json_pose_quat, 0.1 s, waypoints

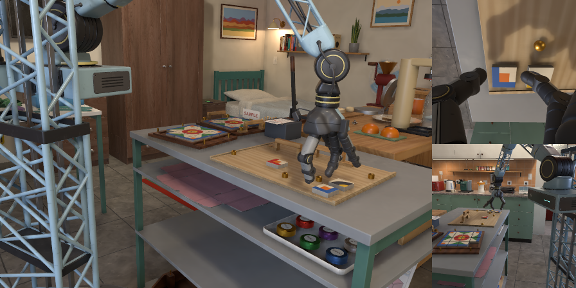R 268 -690 63, 1 0 -100, 92 -39 1, 56, tips 0 -41 176, 30 124 157, 0 39 178, -30 123 159. Camera -655 -899 373, 84 48 -26, 50 -86 3
{"arm": {"position": [0.268, -0.690, 0.063], "rotation": [0.002, 0.833, 0.554, 0.002], "gripper": 0.056, "thumb": [0.000, -0.041, 0.176], "index": [0.030, 0.124, 0.157], "middle": [0.000, 0.039, 0.178], "ring": [-0.030, 0.123, 0.159]}}

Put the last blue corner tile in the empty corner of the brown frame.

{"arm": {"position": [0.262, -0.708, 0.059], "rotation": [0.002, 0.822, 0.569, -0.002], "index": [0.030, 0.124, 0.158], "middle": [0.000, 0.038, 0.178], "ring": [-0.030, 0.125, 0.156]}}
